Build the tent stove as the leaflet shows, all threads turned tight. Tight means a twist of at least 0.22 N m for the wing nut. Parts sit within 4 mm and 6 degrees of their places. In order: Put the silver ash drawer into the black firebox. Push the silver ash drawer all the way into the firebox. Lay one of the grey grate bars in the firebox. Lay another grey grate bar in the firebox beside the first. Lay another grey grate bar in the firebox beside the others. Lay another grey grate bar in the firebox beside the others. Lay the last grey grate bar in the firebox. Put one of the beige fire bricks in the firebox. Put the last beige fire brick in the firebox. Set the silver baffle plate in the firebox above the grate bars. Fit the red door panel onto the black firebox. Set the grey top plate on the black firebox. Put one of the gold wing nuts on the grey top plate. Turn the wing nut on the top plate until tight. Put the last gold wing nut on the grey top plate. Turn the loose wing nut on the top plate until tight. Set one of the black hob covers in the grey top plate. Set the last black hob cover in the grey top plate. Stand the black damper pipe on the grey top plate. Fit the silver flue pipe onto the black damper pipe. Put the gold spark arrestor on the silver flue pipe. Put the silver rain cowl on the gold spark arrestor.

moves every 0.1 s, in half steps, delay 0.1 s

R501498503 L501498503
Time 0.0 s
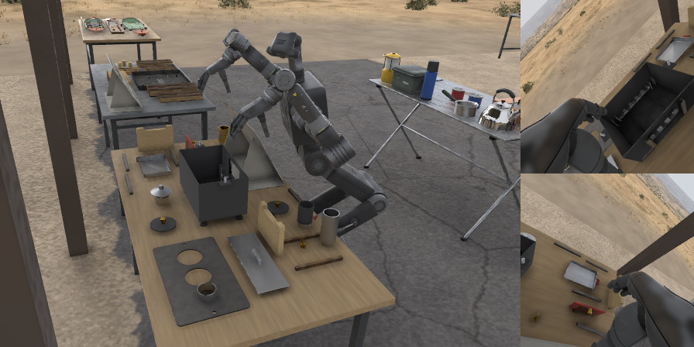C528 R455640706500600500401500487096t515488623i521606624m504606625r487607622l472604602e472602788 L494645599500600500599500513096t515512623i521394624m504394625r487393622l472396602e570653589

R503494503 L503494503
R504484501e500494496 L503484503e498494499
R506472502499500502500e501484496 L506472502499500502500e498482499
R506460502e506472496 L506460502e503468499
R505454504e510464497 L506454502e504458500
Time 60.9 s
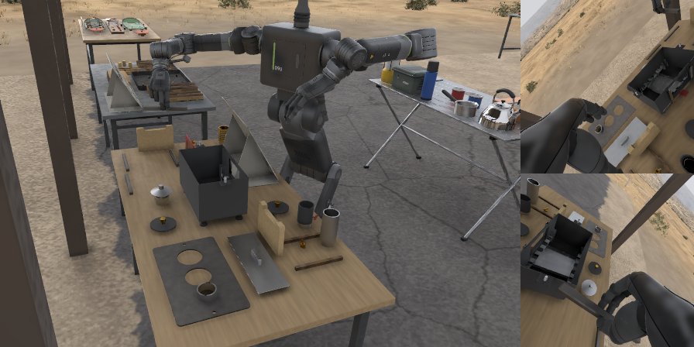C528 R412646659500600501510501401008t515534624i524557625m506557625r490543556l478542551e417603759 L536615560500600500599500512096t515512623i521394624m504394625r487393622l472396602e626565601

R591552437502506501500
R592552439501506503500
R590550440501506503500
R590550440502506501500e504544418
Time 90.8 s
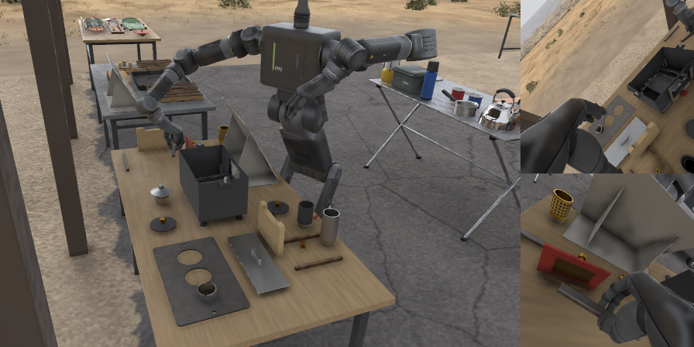C528 R411701692500600500600500506009t514536624i524559625m506560625r490543556l478542551e419620747 L536615560500600500599500512096t515512623i521394624m504394625r487393622l472396602e626565601

R527438420500542500500
R530434422500542500500e493482495
R533434421500542500500e492480493
R536430419498544499500
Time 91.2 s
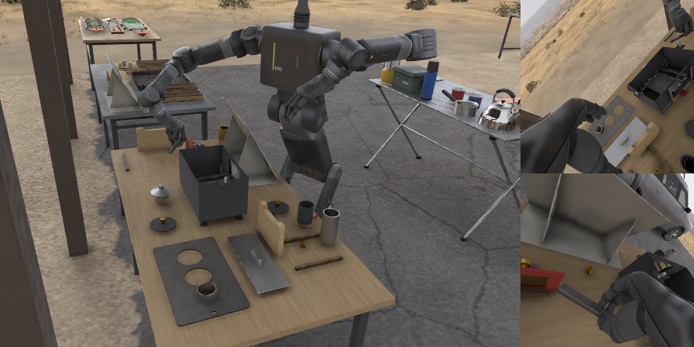C528 R416689677500600500598500478009t514536624i524559625m506560625r490543556l478542551e418618746 L536615560500600500599500512096t515512623i521394624m504394625r487393622l472396602e626565601

R539432421498542499500
R545432423498542499500
R548432420500542500500
R551438423500542500500
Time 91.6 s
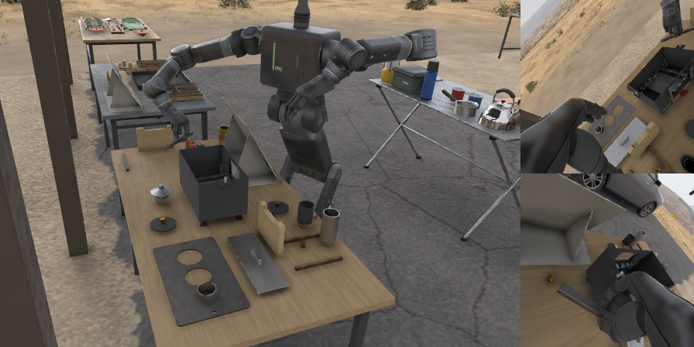C528 R424677661500600500588500452009t514536624i524559625m506560625r490543556l478542551e416615744 L536615560500600500599500512096t515512623i521394624m504394625r487393622l472396602e626565601

R555442425500542500500
R558452428498542499500e494488472
R557462430498542499500
R557474432498544499500
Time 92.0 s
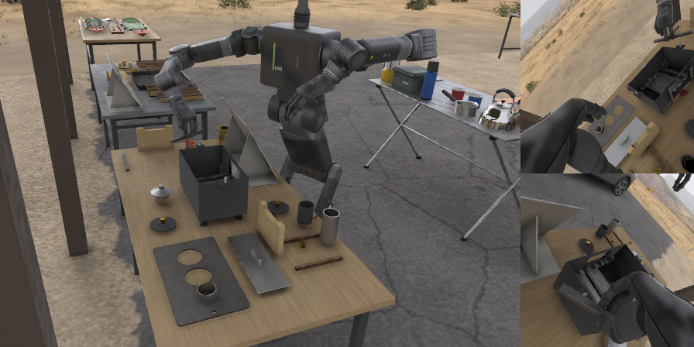C528 R434667646500600500571500430009t514536624i524559625m506560625r490543556l478542551e415613739 L536615560500600500599500512096t515512623i521394624m504394625r487393622l472396602e626565601

R557482432500544500500
R554492437500542500500
R551498436498542499500
R547506441498542499500
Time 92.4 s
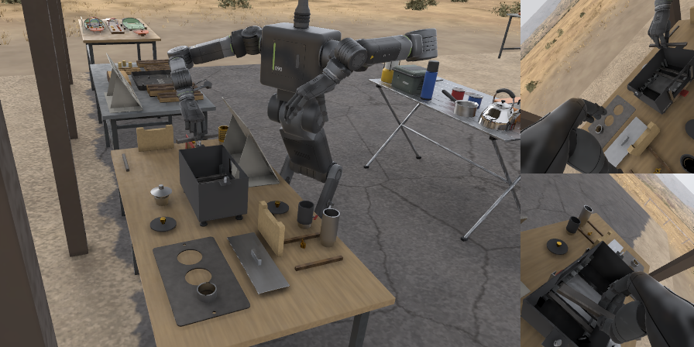C528 R445664633499600500548500412009t514536624i524559625m506560625r490543556l478542551e415613730 L536615560500600500599500512096t515512623i521394624m504394625r487393622l472396602e626565601

R545510440498544499500
R544516442500544500500t504523491i497486494
R541520443500542500500
R539520444500540500500
